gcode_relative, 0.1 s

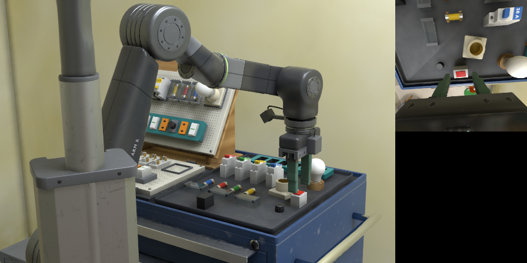R 189 -538 57, 0 0 -100, 55 -83 0, 50. Base. Camera -986 140 547, 90 -34 -26, -36 -93 -2

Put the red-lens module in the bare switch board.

G91 G1 X0.0 Y0.1 Z-7.0
